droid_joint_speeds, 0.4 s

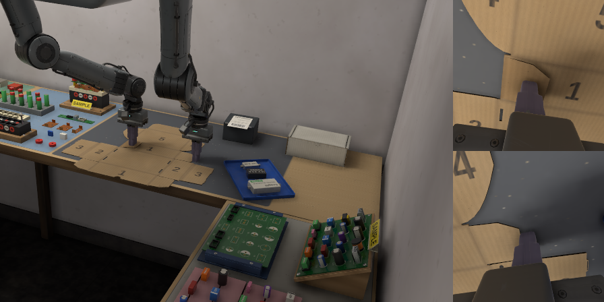R joints 4 -2 -9 64 5 -69 4, 419 -184 12, 0 0 -100, 0 -100 0, 0. L joints 9 -6 -25 59 4 -69 22, 414 60 20, 0 0 -100, 1 -100 0, 0. Torso joints 773. Base. Camera -976 -685 736, 87 25 -42, 31 -95 9

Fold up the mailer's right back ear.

[-0.05, 0.00, -0.04, 0.17, 0.03, -0.12, 0.01, 1.00, 0.00, 0.00, 0.00, -0.01, 0.00, 0.01, 0.00, 1.00, 0.000, 0.000, 0.000, 0.000]
